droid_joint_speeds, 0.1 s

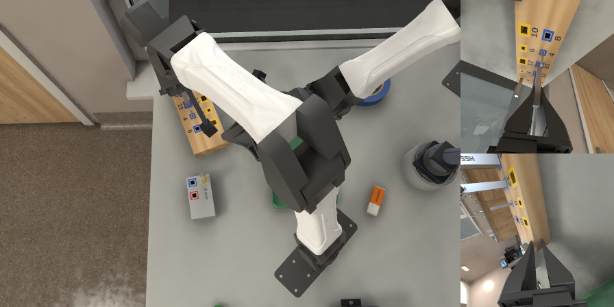R joints 65 44 87 -7 91 -89, 363 250 35, 35 74 -58, -25 -52 -82, 17. L joints 3 21 84 52 80 -20, 482 261 105, 37 -19 -91, 43 90 -2, 9. Camera 161 441 812, 21 -20 -96, -72 -69 -1

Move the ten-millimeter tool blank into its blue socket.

[0.00, 0.00, 0.00, 0.00, 0.00, 0.00, 0.79, 0.02, -0.06, 0.25, -0.24, 0.04, 0.01, 1.00]
